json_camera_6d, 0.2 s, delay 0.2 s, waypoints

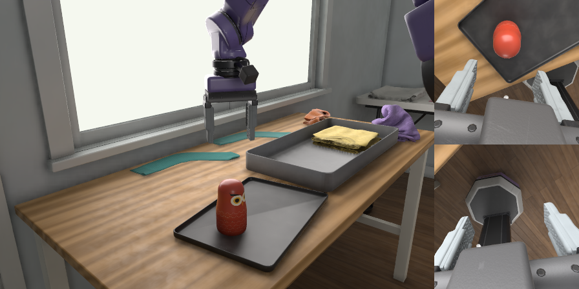R 563 -129 788, 2 95 30, 94 -12 32, 94. L 28 -20 705, 2 95 30, 99 -7 16, 75. Base. Camera 418, -2 -95 -30
{"right": {"position": [0.563, -0.129, 0.788], "rotation": [-0.341, -0.276, 0.899, 0.940, -0.123, 0.318], "gripper": 0.094}, "left": {"position": [0.028, -0.020, 0.705], "rotation": [-0.170, -0.295, 0.940, 0.985, -0.073, 0.155], "gripper": 0.075}, "base": [0.000, 0.000, 0.000]}

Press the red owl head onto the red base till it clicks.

{"done": true}
